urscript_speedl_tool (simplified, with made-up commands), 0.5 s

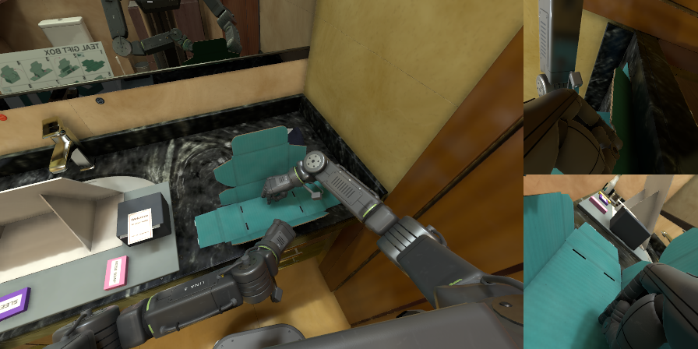R 25 626 392, -25 97 -3, -96 -25 -14, 0, tips 18 37 67, 14 41 105, 5 36 63, -9 34 56, -18 32 50. L 48 587 263, -9 83 55, -77 29 -57, 0, tips 18 -37 68, 14 -42 105, 5 -37 62, -8 -34 56, -19 -32 50. Base. Head -10 51. Camera 638, 0 78 63, 100 0 0

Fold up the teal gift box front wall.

right: speedl(in_tool([0.000, -0.001, 0.000, 0.00, 0.00, 0.00]), a=5)
right: rq_move(255)
right: set_thumb([0.000, 0.000, 0.000])
right: set_index([0.000, 0.003, 0.000])
right: set_middle([0.000, 0.000, 0.000])
right: set_ring([0.000, 0.000, 0.000])
right: set_little([0.000, 0.000, 0.000])
left: speedl(in_tool([-0.040, -0.015, 0.016, 0.02, 0.17, -0.63]), a=5)
left: rq_move(255)
left: set_thumb([0.000, 0.000, 0.000])
left: set_index([0.000, 0.002, -0.001])
left: set_middle([0.000, 0.000, 0.000])
left: set_ring([0.000, 0.000, 0.000])
left: set_little([0.000, 0.000, 0.000])
set_base([0.000, 0.000, 0.000])
set_head([0.00, 0.00])
